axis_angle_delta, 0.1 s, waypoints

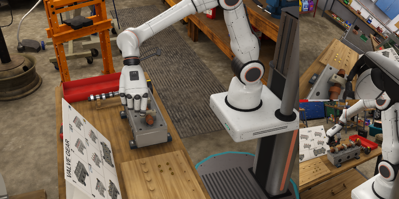R 565 89 153, 2 0 -100, 13 99 0, 0, tips 24 53 155, 26 78 157, 9 64 89, -14 61 79, -31 59 72. Base. Camera 759 1172 958, -17 -81 -56, -97 24 -5

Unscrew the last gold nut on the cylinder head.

position: 0.0 0.1 -0.2; rotation: -0.01 0.04 1.00 26.0; thumb: 0.2 1.2 -0.6; index: 0.2 -1.0 -0.5; middle: 0.0 0.0 0.0; ring: 0.0 0.0 0.0; little: 0.1 0.0 0.0
base: 0.0 0.0 0.0
